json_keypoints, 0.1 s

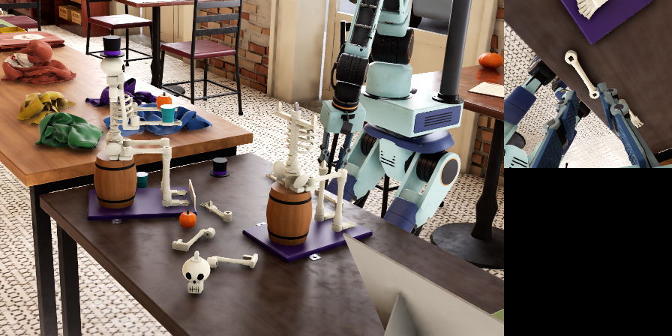R 378 154 104, -9 -23 -97, 94 -35 0, 33. Base. Camera 1569 1392 741, -56 -75 -36, -81 59 4
{"arm": {"points": [388.3, 182.2, 220.1, 353.3, 163.6, 103.8, 402.7, 145.1, 103.8]}, "base": [0.0, 0.0, 0.000]}

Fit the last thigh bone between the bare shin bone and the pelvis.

{"arm": {"points": [374.9, 175.0, 205.8, 344.8, 156.5, 88.1, 396.8, 147.6, 88.1]}, "base": [0.1, 0.0, 0.000]}
